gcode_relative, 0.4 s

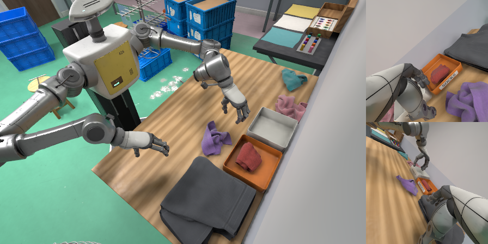R 555 -244 958, 14 11 -98, 77 61 18, 104, tips 9 -10 133, 25 112 135, 6 113 135, -12 113 132. L 734 95 953, 2 0 -100, -98 18 -2, 57, tips 13 -14 134, 25 -88 135, 6 -88 135, -12 -88 132. Base. Camera 917 -448 1601, -41 47 -78, 80 59 -7

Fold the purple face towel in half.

T2 G91 G1 X-46.7 Y25.2 Z-5.2 A0.0 B1.6 C-2.4 S59.4
T2 M100 (index) 0.0 -0.9 0.0
T2 M100 (middle) -0.2 -1.3 0.0
T2 M100 (ring) 0.0 -1.1 0.0
